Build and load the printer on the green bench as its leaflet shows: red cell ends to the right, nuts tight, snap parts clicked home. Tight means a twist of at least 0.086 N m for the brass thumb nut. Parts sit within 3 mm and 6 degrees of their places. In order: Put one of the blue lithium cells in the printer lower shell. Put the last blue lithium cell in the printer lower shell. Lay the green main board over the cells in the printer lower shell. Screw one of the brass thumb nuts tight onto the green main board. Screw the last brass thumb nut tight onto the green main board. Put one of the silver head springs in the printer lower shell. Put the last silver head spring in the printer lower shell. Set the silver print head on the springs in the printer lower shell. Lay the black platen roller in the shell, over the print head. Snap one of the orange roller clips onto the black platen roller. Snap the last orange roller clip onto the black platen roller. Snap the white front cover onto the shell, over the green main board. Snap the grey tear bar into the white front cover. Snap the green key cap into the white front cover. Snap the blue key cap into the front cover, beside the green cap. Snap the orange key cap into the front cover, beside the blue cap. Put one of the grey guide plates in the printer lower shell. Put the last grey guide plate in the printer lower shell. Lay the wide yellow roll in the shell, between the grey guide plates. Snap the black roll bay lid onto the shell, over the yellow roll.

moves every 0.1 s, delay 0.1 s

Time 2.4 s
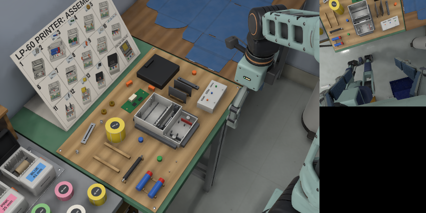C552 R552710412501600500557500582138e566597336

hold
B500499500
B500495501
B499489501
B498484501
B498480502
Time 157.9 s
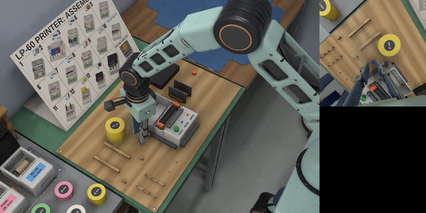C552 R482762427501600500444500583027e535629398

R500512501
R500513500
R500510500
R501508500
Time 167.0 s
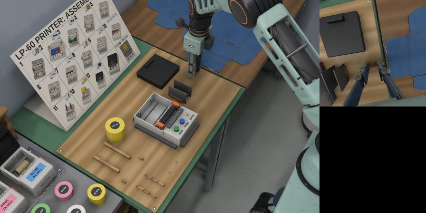C552 R528769498500600500549499587026e548644432

hold
hold
hold
hold
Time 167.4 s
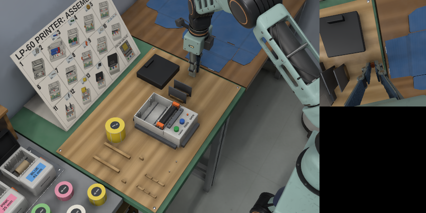C552 R528769498500600500549499587015e548644432

hold
R500492499
R500483497
R499473490
R497469480
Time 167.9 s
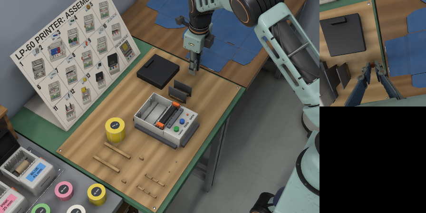C552 R528765497500600501549499587015e548641430

R494471468500501499500
R492478457
R490487451499502499500
R490494449
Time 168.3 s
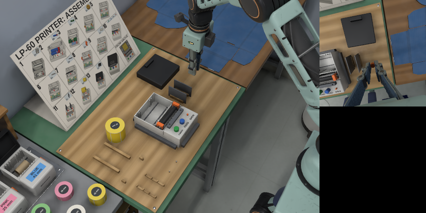C552 R526753484500600501550499587015e550628418

R490498449499502500500
R490499449499502500500
R491500449499502500500
R491501451
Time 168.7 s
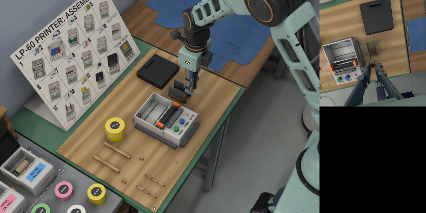C552 R522751461500600501553499585015e550619405

R493502460499501500500e497492477
R495503474e496497485
R497503487e499499494
Re500500499
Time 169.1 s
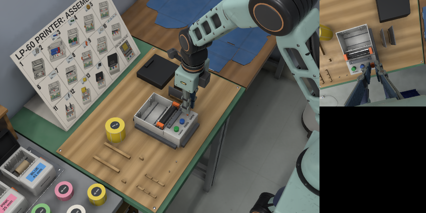C552 R519752444500600501554499584015e550615395

hold
R500500500
hold
R500503500
R500506500
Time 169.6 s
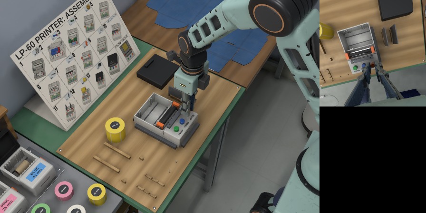C552 R519752443500600500554500584015e550615395

R499507500
R500506500
R500505500
R500505500
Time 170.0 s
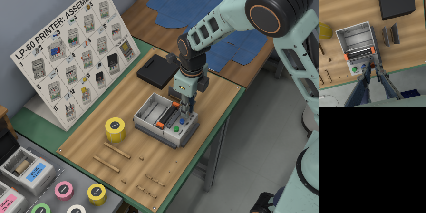C552 R518755443500600500554500584015e548617396

R500505500
R500506500
R500507500
R500508500
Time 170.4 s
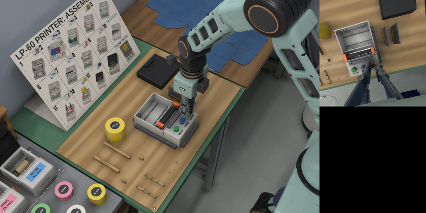C552 R518756443500600501554500584015e548617396

hold
hold
R500505500
R500502500
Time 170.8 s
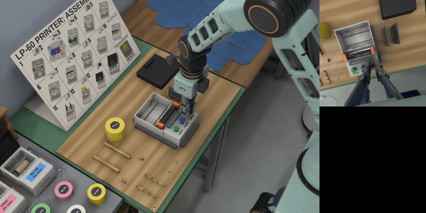C552 R518756443500600500554500584015e548617397

R500500500
R500498500
hold
hold
